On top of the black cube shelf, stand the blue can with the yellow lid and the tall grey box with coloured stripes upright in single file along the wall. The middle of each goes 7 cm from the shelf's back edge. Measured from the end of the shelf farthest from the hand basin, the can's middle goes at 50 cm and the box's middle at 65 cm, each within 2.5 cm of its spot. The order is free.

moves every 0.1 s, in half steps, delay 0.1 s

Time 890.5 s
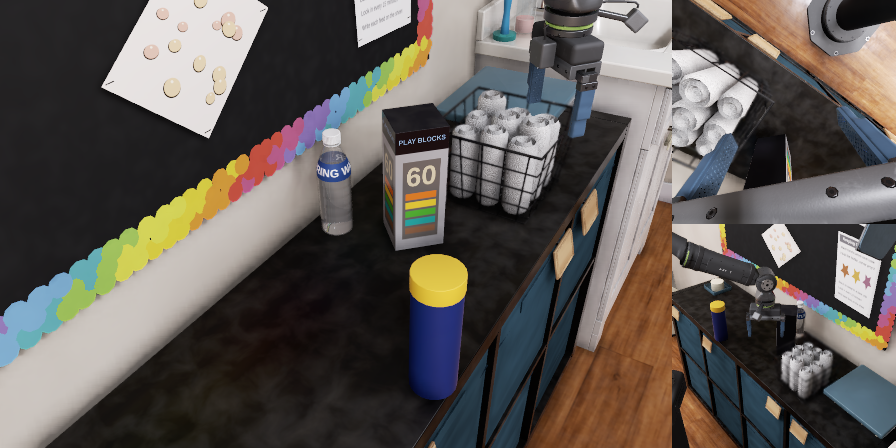C536 R575609466500600500525500403110

hold
R486498509499500502500
R463498523499502506500
R435496536498504508500
R412492541497504510500
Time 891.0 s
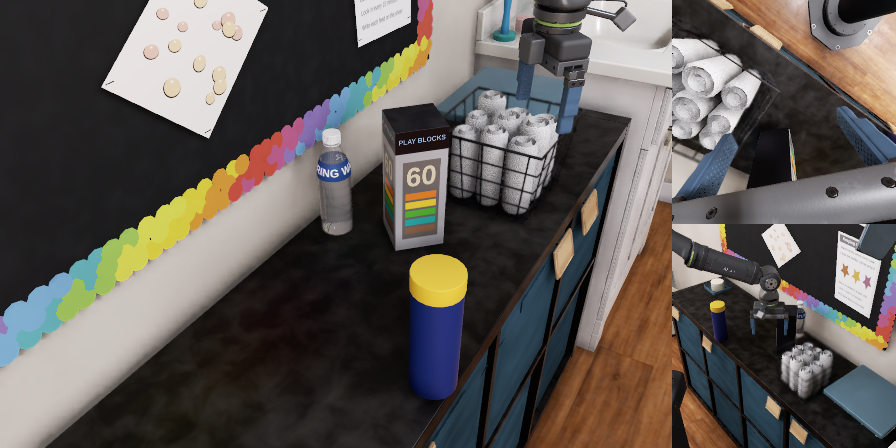C536 R570608469497600499524500403110

R397492535498504512500
R391492525497504514500
R385492511497504514500
R387490498499506515500
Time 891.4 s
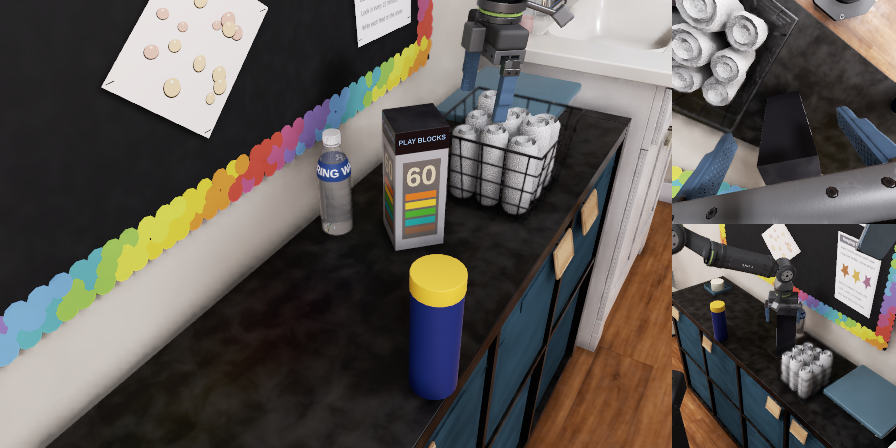C536 R547606476488599497521499402110

R401490490498504512500
R423494486497502510500
R452498488499502506500
R481498494
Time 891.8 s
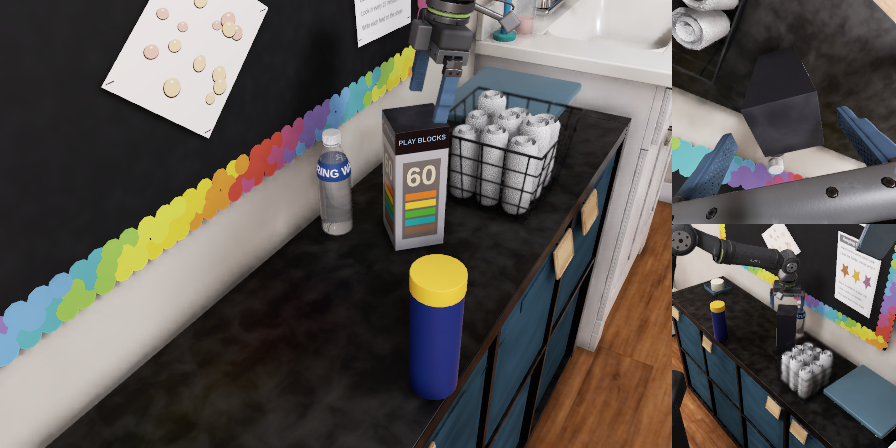C536 R527605474481598496518499402110

hold
hold
R500504500
R496522498
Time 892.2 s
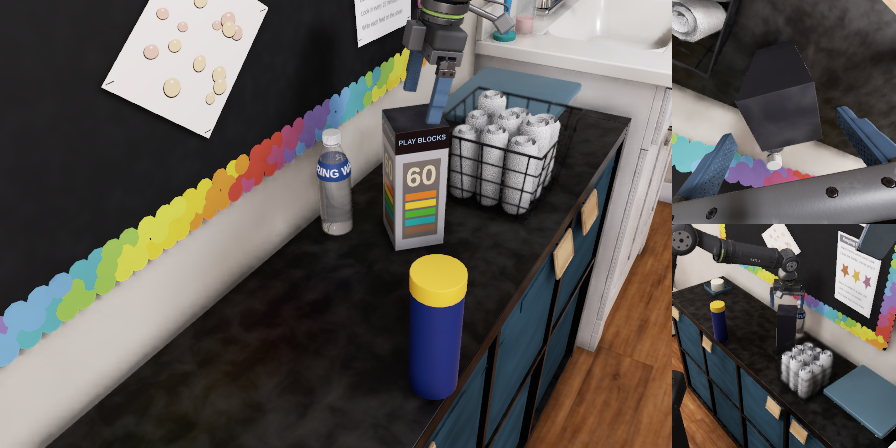C536 R526605473480598496518500402110

R492542498
R489556499
R487560500
R488552498
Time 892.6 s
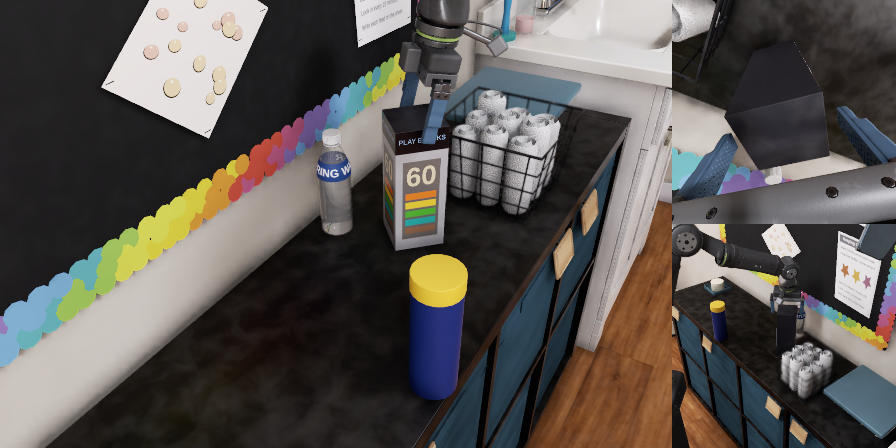C536 R524614473480598496518500402110

R492540498
R498520499
hold
R500500500
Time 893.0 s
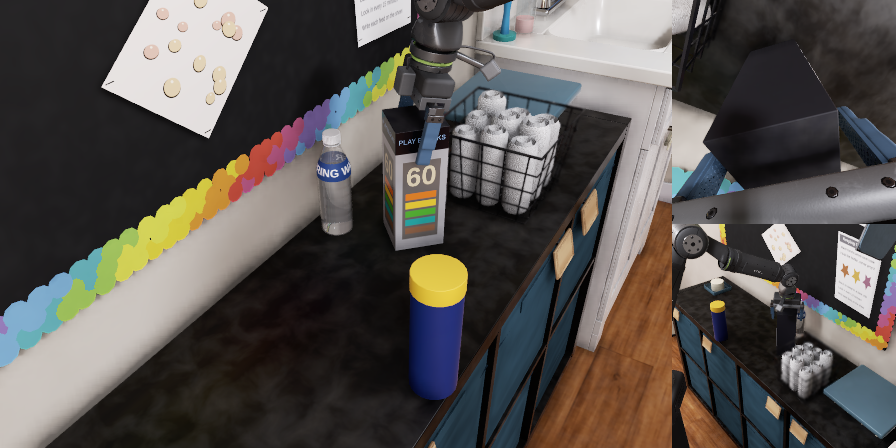C536 R523621473480598496518500402110

R499500502500500500472
hold
hold
hold
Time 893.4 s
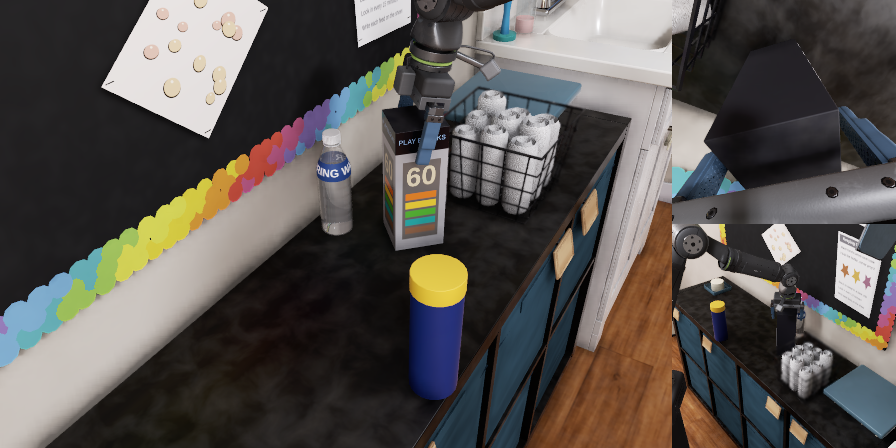C536 R522621473480598496518500402110

hold
hold
hold
hold
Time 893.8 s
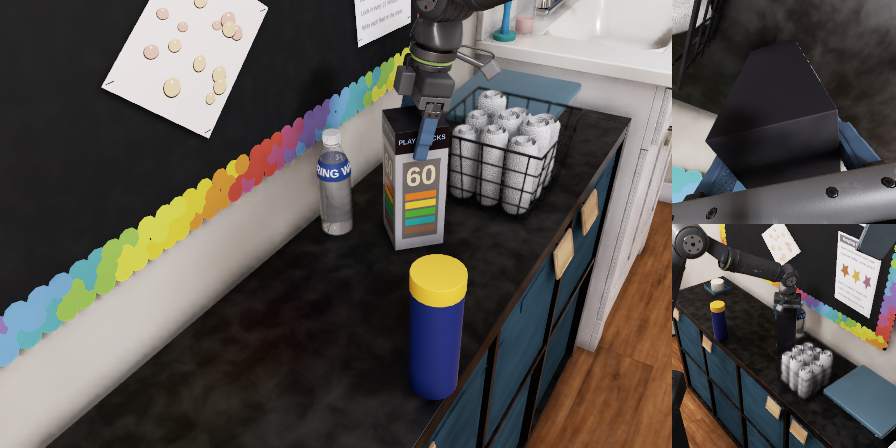C536 R522621473480598496518500402083

R501480498500500500497
R501462498
R499450502
R499452502
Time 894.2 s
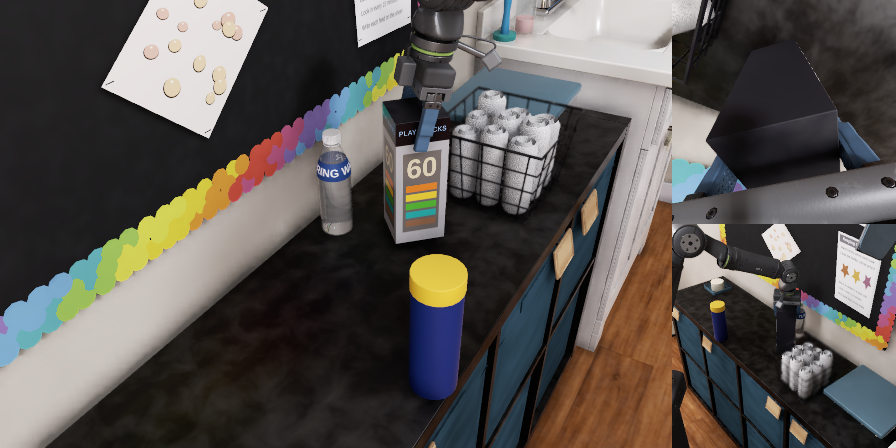C536 R522615473480598496518500402083

R500468500
hold
hold
R487492486501508503500
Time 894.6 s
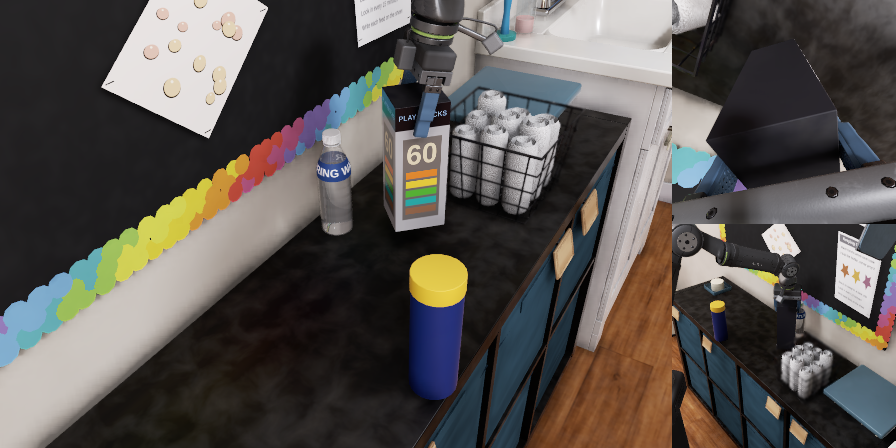C536 R522611473480598496518500402083

R473484470500516500500
R458478455500524500500
R447478446500530500500
R440478443500534500500
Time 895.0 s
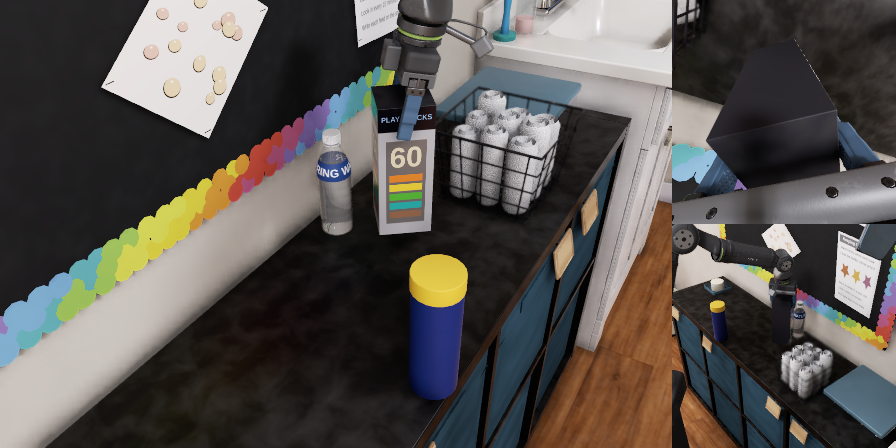C536 R515608466479598499503500400083

R434482446500534500500
R428486452500534500500
R425492457499534502500
R423500470499534502500
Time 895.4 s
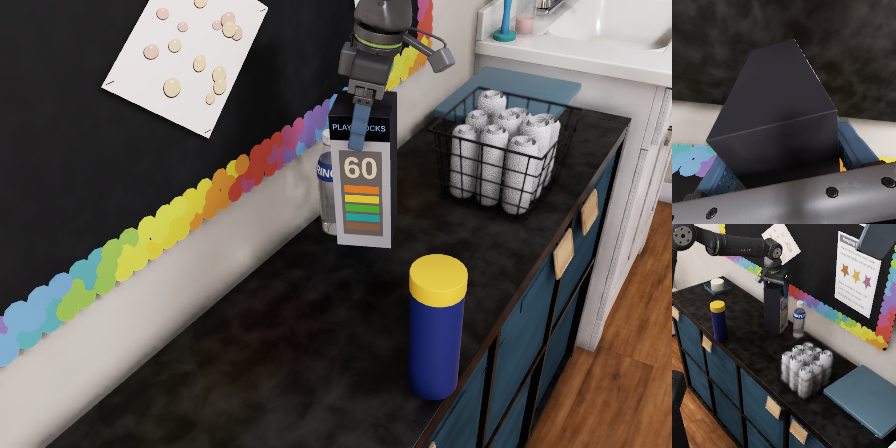C536 R500605454480598505477500403083

R417510480500534500500
R423518490500532500500
R428526495499530502500
R444532499499526502500
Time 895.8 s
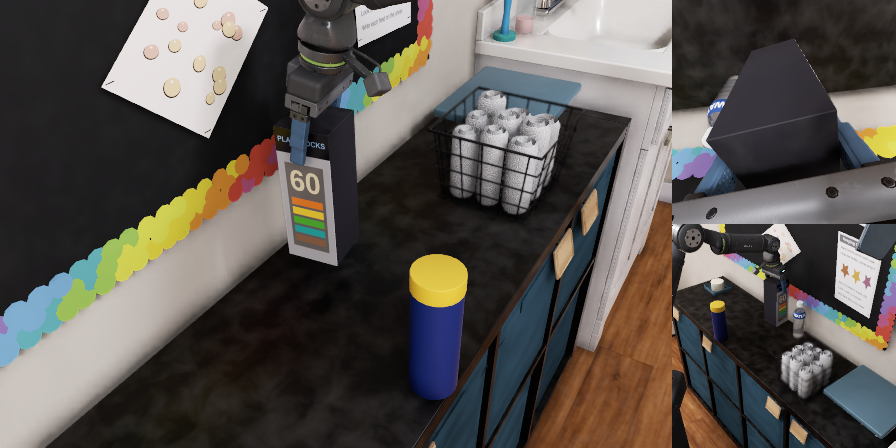C536 R483609451482598510453500412083

R458536498500522500500
R471538498
R487536500
R496528500
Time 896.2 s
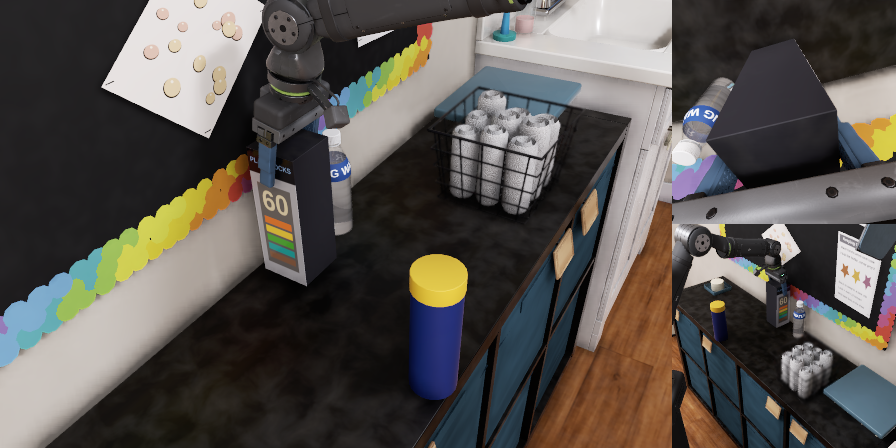C536 R474617451483598512442500418083

R498522499500500500500
hold
R500500500
hold
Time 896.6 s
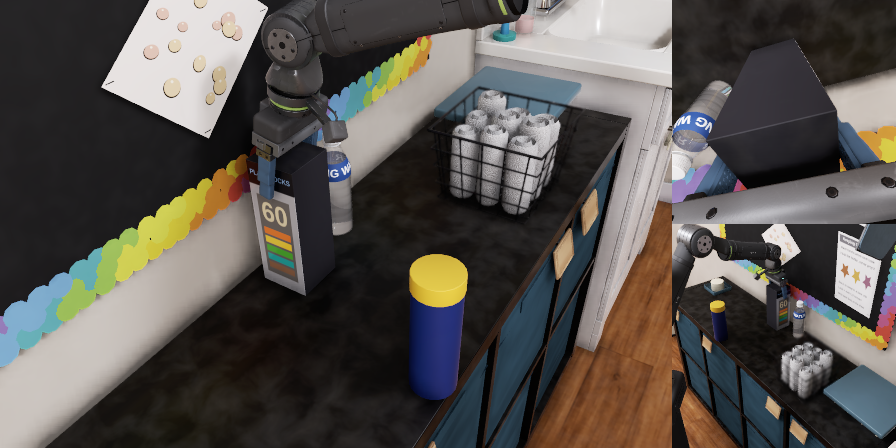C536 R474621450483598512442500418083

hold
R500500500500500500527
hold
hold
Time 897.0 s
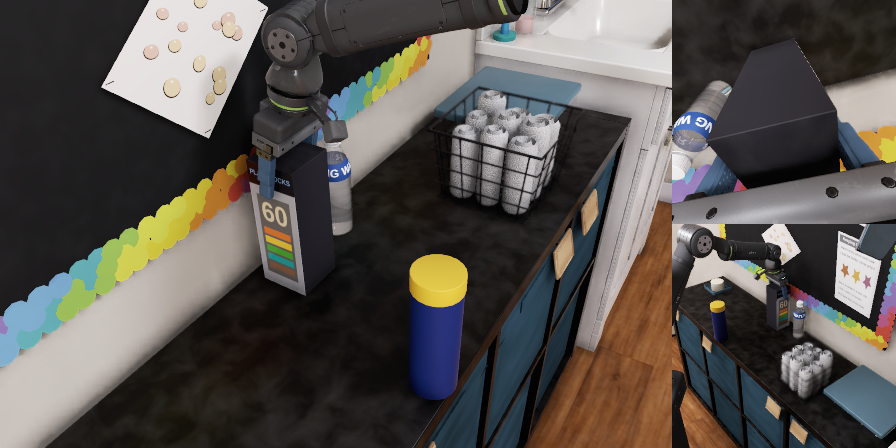C536 R474621451483598512443500418083

hold
hold
hold
hold
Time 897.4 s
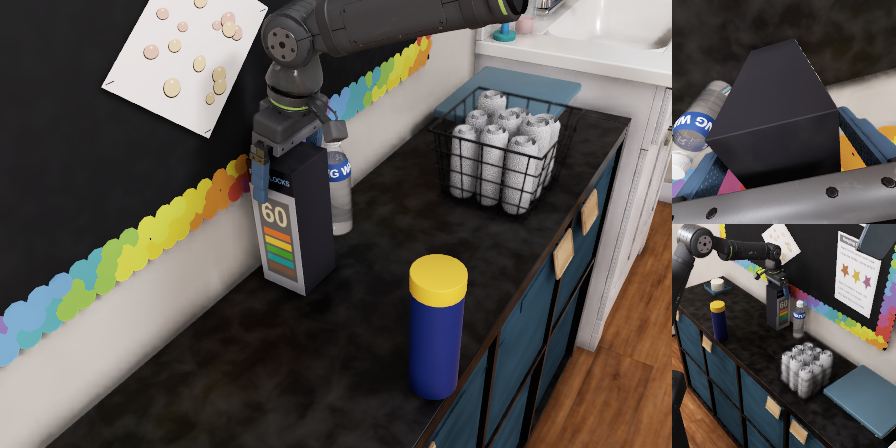C536 R474621451483598512443500418110

hold
R500476500
R504450497
R512430486
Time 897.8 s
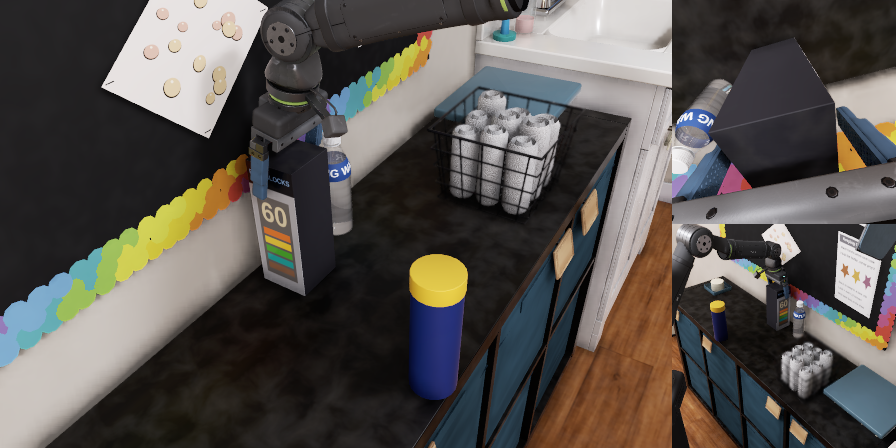C536 R474618450483598512443500418110

R523430469
R541442449
R556466435
R563486425
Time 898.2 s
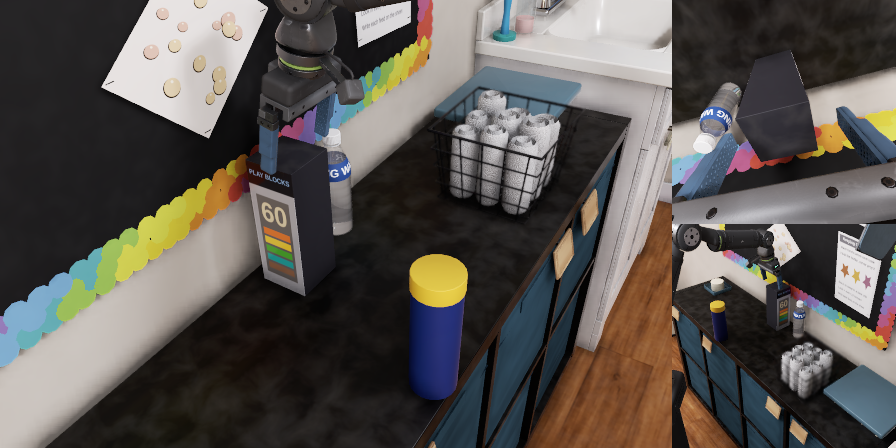C536 R481604442483598512443500418110

R566502420
R567512423
R565516422500500500500
R566518420
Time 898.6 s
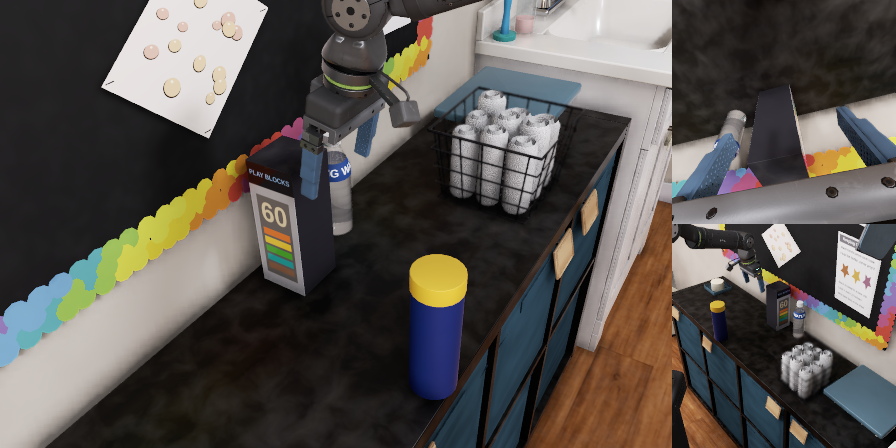C536 R495605425483598512442500418110

R565520422
R564518423
R565518422
R565518422
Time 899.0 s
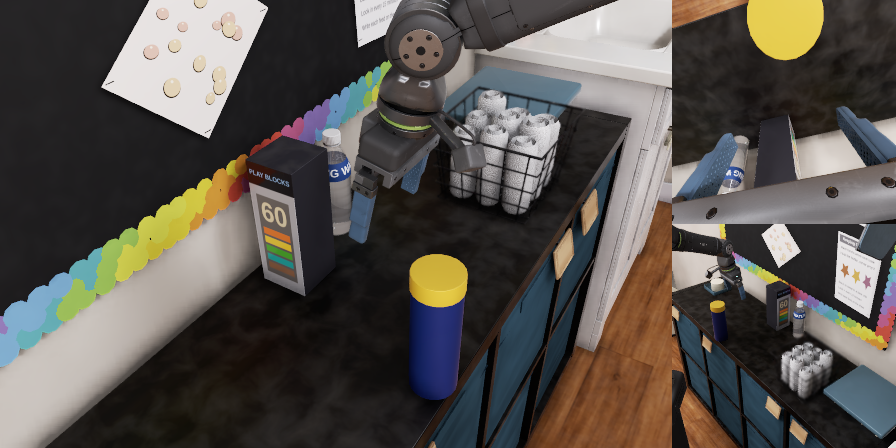C536 R510609407483598512442500418110

R562518427
R554514438
R538512455
R521506475
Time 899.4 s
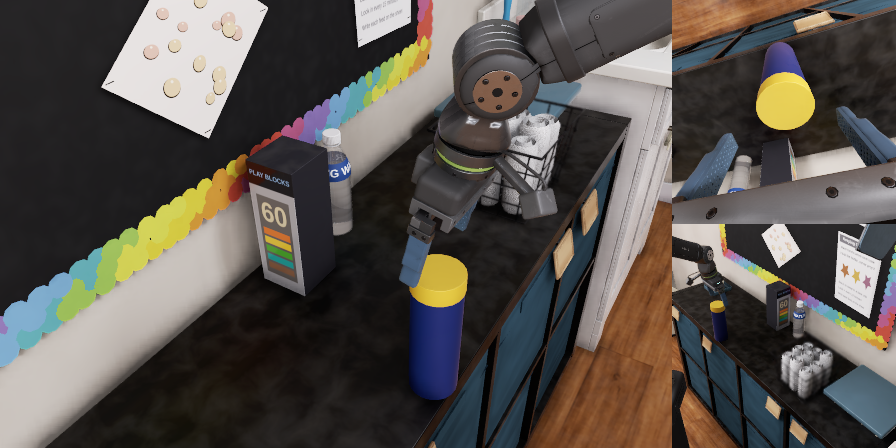C536 R522613392483598512442500418110

hold
R501500498
hold
R500504500
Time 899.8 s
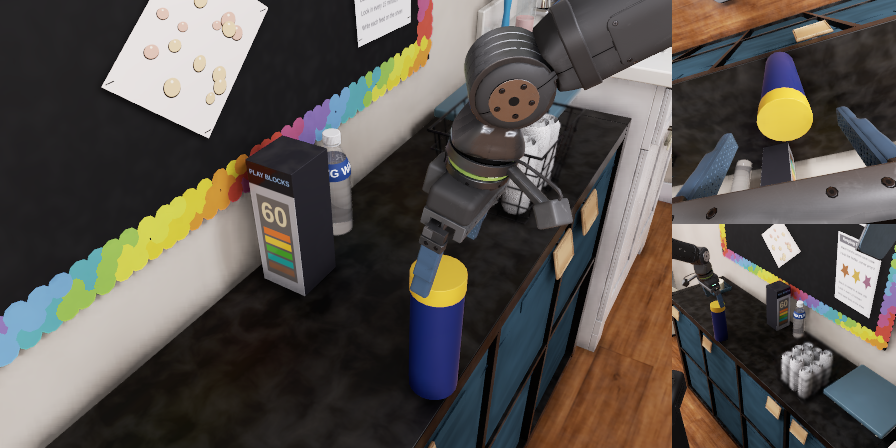C536 R524613390483598512442500418110

R495522504
R493542505
R490556506
R489560508
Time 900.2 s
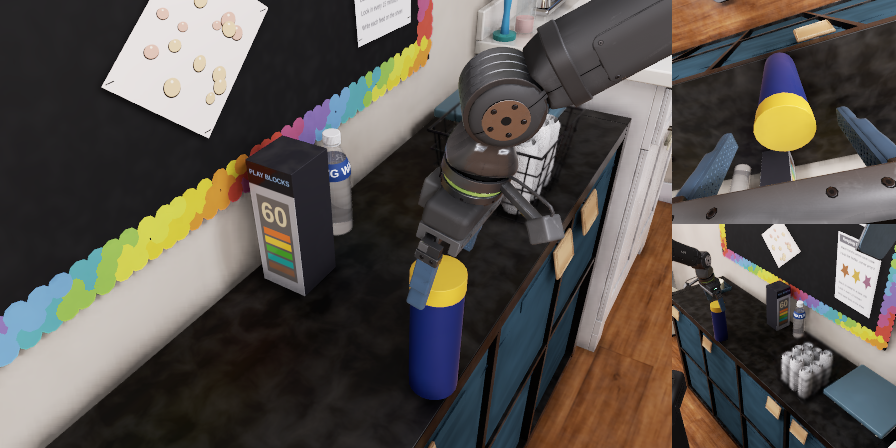C536 R523620390483598512442500418110

R490550506
R494538503
R498518504
R499506502
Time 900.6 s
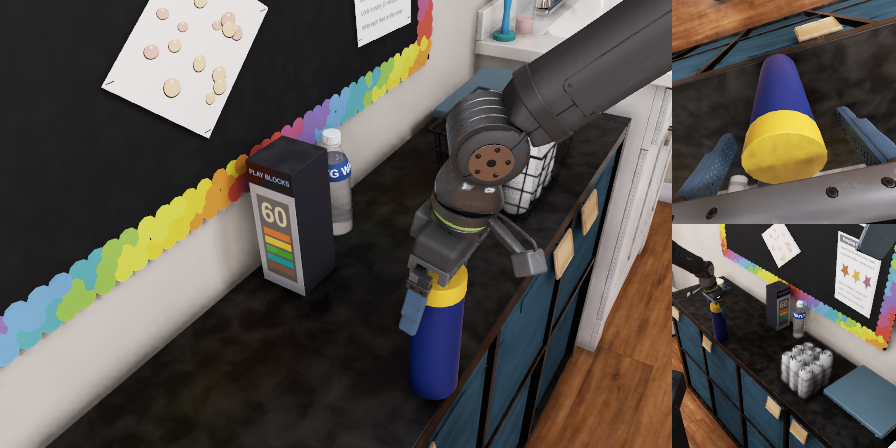C536 R521630392483598512442500418110

hold
R500500500500500500460
R500500500500500500460
R500500500500500500460
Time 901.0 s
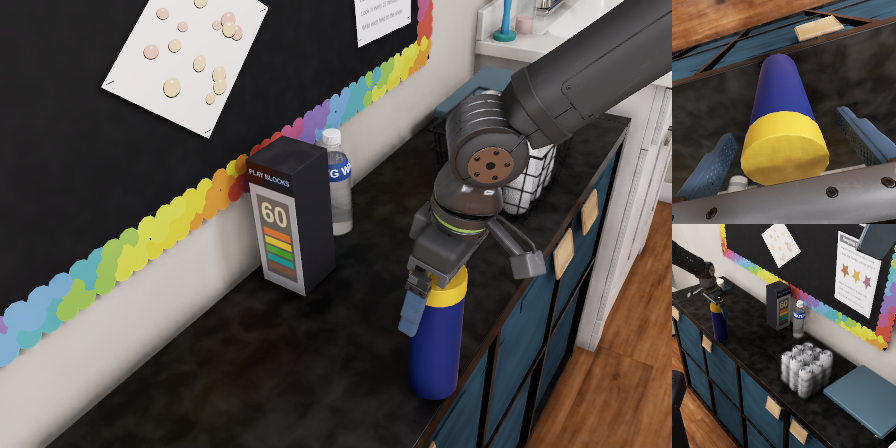C536 R521630392483598512442500418110

R500500500500500500464
hold
hold
hold
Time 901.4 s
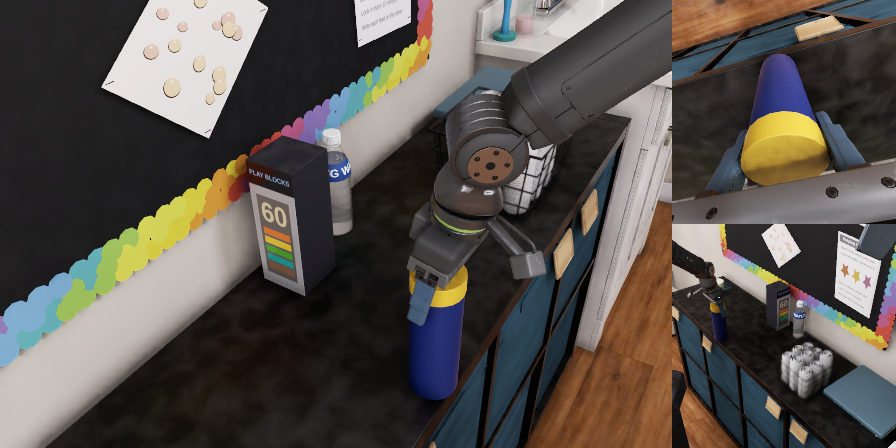C536 R521630392483598512442500418066

hold
hold
hold
R500480500500500500497
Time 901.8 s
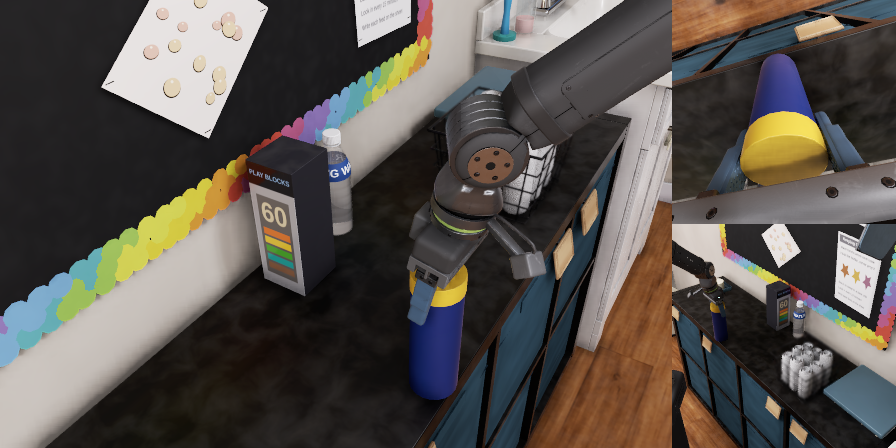C536 R521630392483598512442500418067

R500460500500500500508
R500452500
R500458500
R500472500
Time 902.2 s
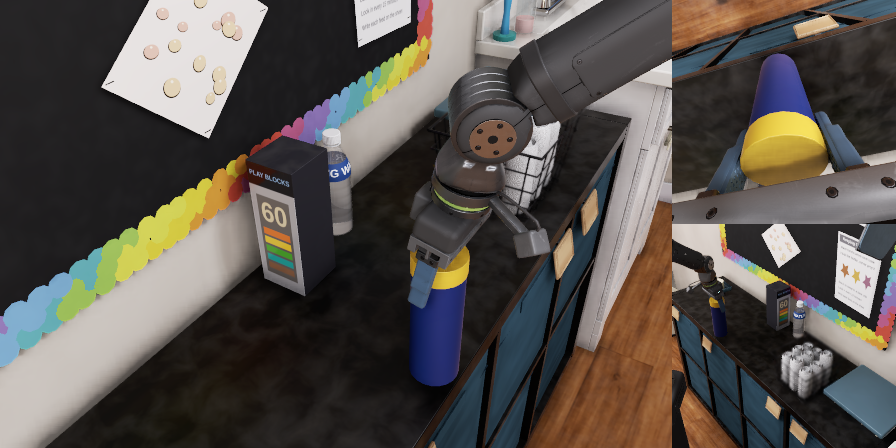C536 R521622392483598512442500418066

hold
hold
hold
hold
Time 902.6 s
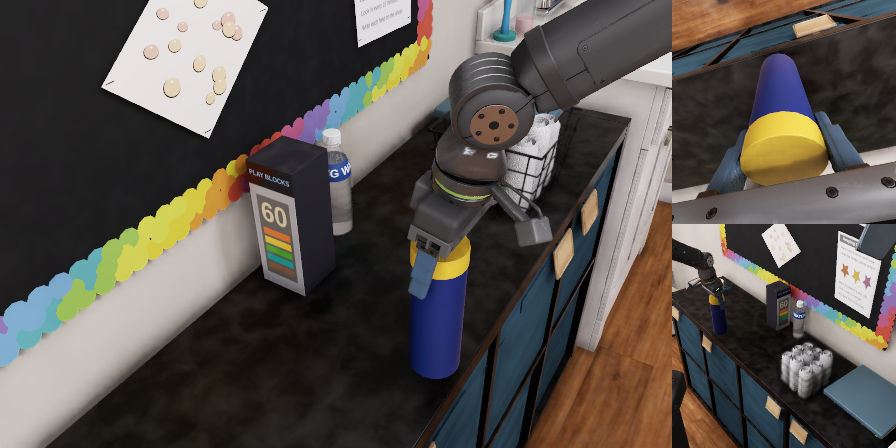C536 R521620392483598512442500418066

hold
R477500508
R451500519
R427500529
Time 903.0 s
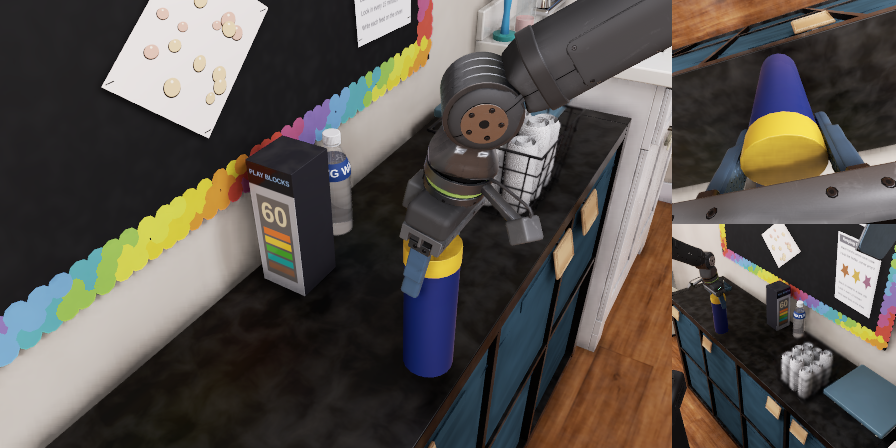C536 R517620393483598512442500418066

R412500537
R404500539
R402498538
R404498539
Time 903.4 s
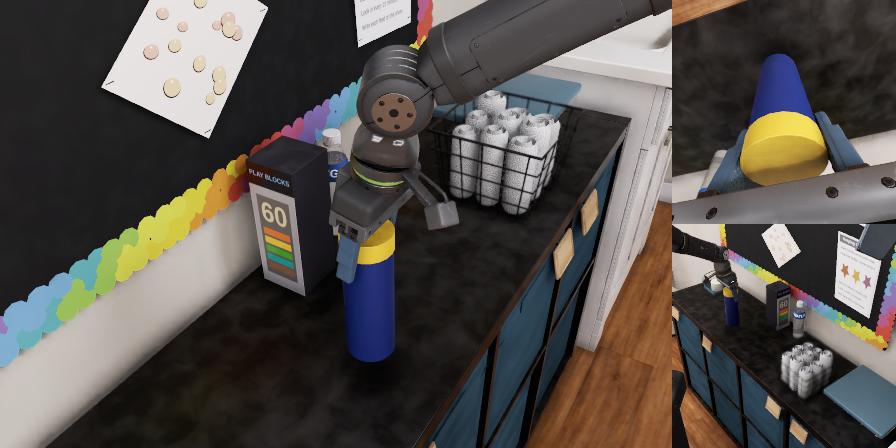C536 R498620401483598512442500418066

R401500540
R405500537
R405500537
R407502538
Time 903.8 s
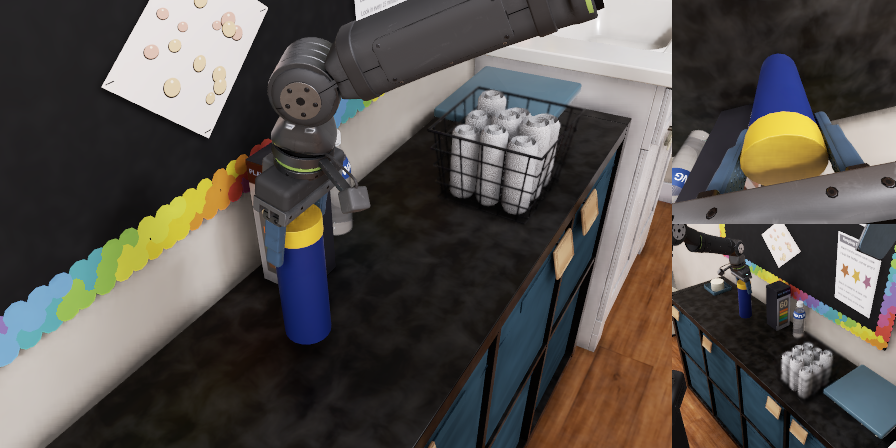C536 R476620410483598512442500418066

R412506537
R424512532
R434520526
R455528516
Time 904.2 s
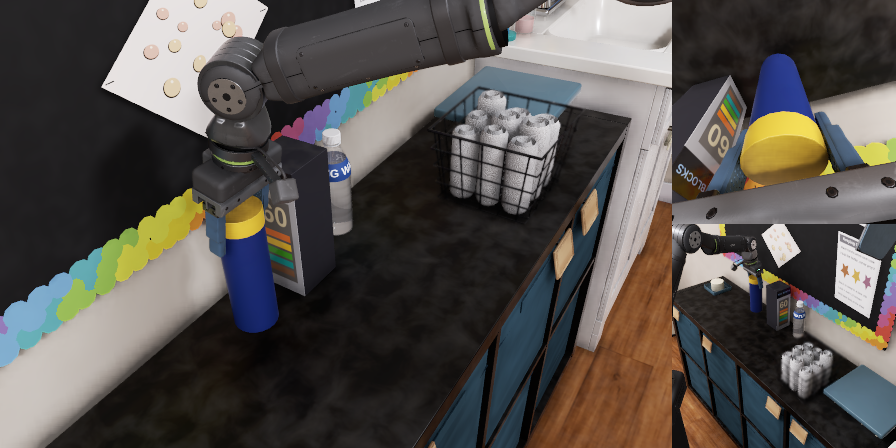C536 R458622418483598512442500418066

R474534511
R488532505
R497524501
R500512500
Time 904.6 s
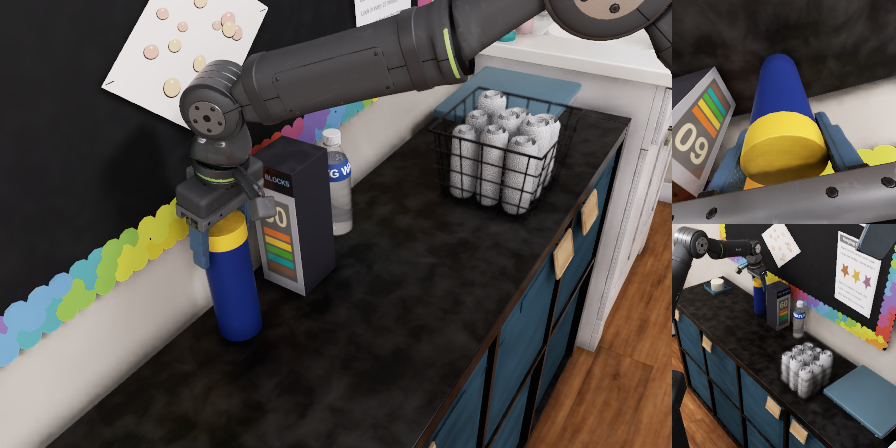C536 R453629420483598512442500418066

hold
hold
hold
R500500500500500500540
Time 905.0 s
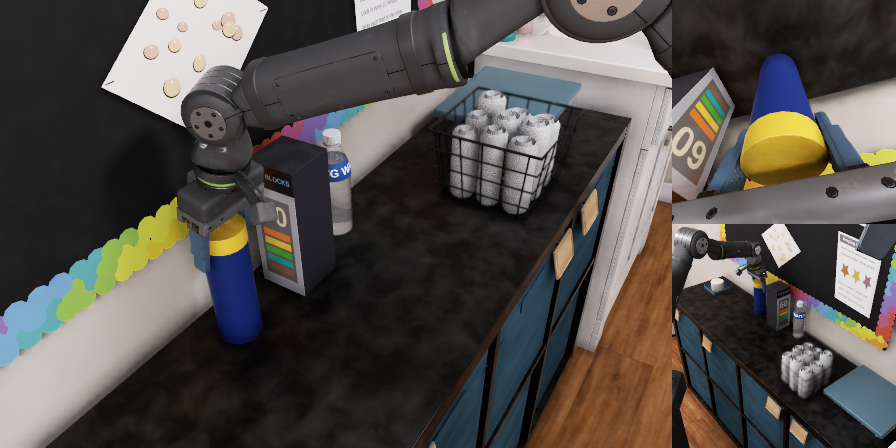C536 R453630420483598512442500418066

R500500500500500500540
R500500500500500500540
R500500500500500500540
R500500500500500500537
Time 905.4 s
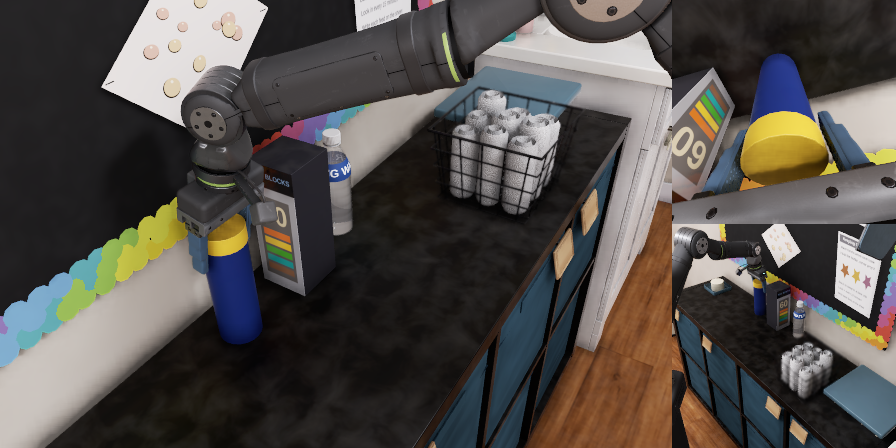C536 R453630420483598512442500418083

hold
hold
hold
hold
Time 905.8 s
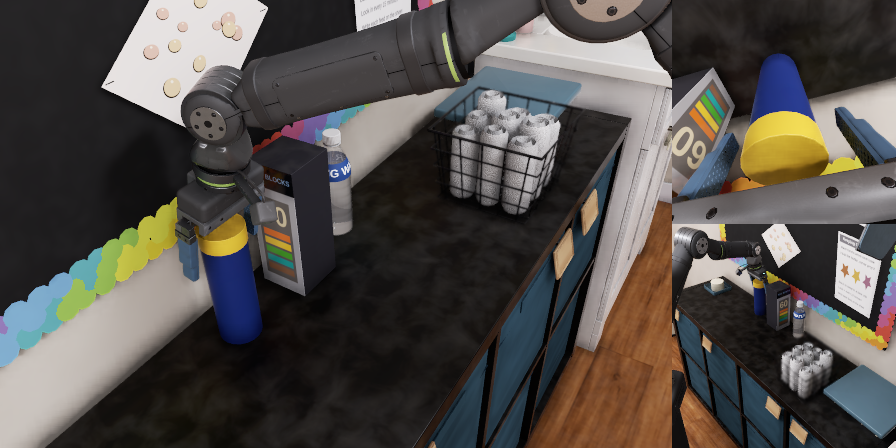C536 R453630420483598512442500418106

hold
hold
hold
hold
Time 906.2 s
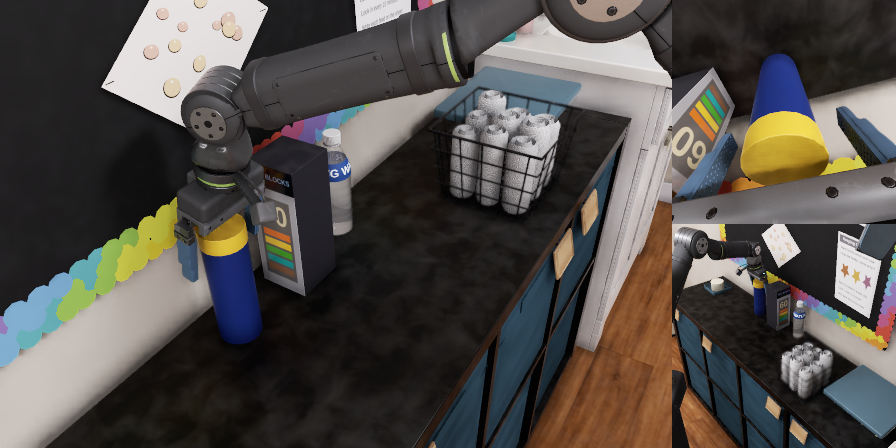C536 R453630420483598512442500418110

R501476498
R505448496
R515426490
R526414482
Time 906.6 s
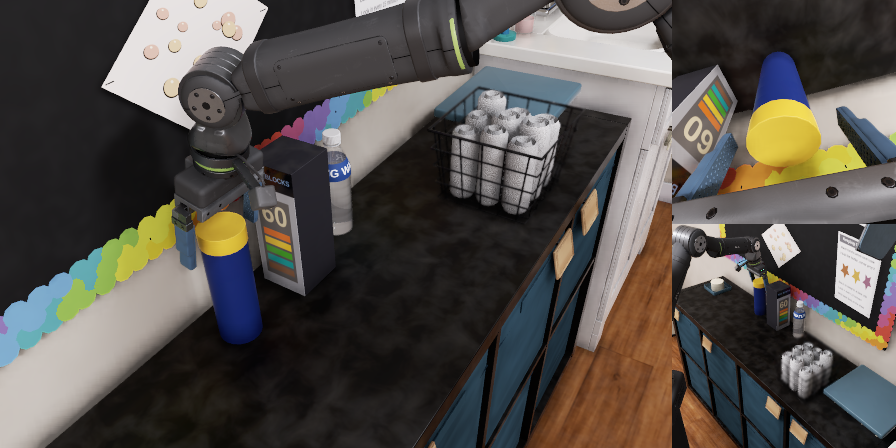C536 R454623419483598512442500418110

R540414472
R550428466
R550448466
R540470472
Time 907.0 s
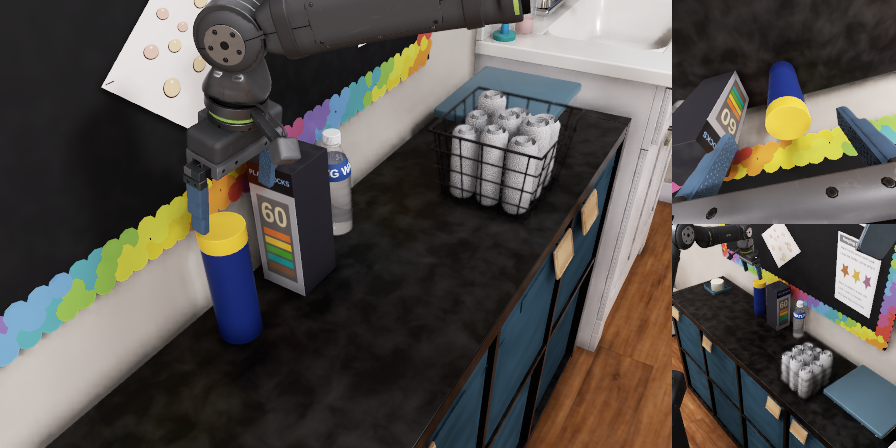C536 R463605413482598512442500418110

R523486483
hold
hold
hold
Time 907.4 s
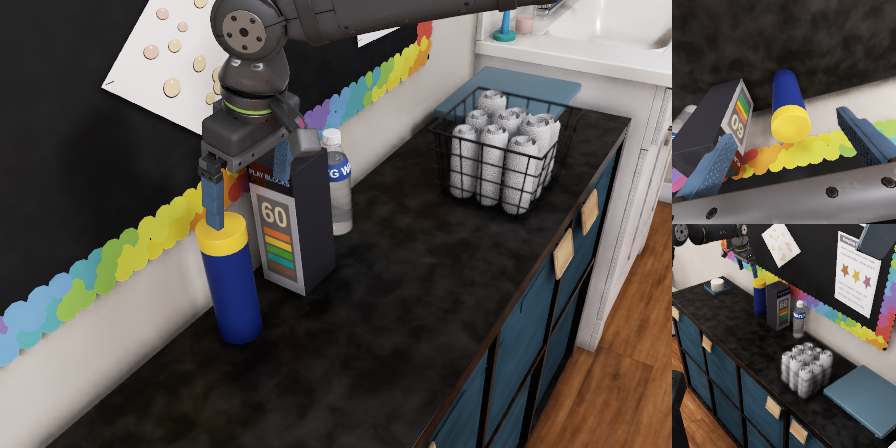C536 R467602409483598512442500418110

hold
hold
hold
hold
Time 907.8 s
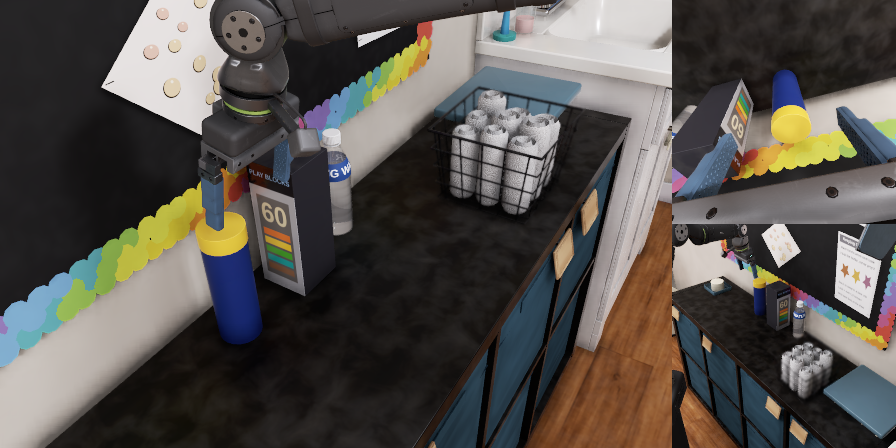C536 R467602410483598512442500418110

hold
hold
hold
hold
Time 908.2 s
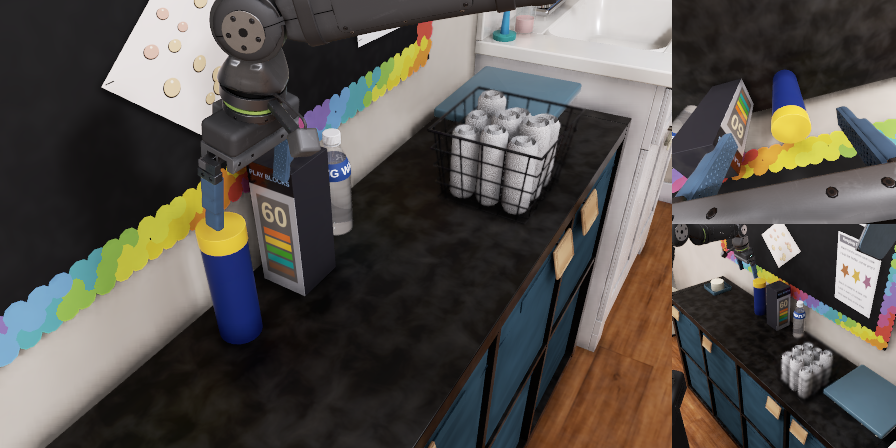C536 R467602410483598512442500418110

hold
hold
hold
hold
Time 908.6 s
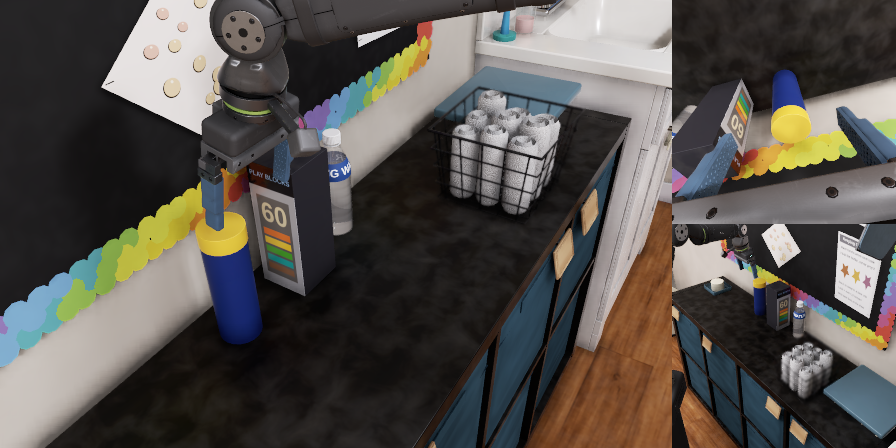C536 R467602410483598512442500418110

done
